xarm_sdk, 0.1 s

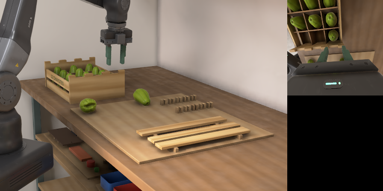R 583 -134 143, 6 8 -100, 79 -62 0, 45. Camera -1004 -940 505, 88 38 -27, 40 -92 1
arm.set_servo_cartesian([582.9, -133.8, 143.0, 179.9, -5.7, 51.9])
arm.set_gripper_position(346)

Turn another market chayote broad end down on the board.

arm.set_servo_cartesian([557.6, -187.6, 142.1, 180.1, -10.6, 51.3])
arm.set_gripper_position(492)
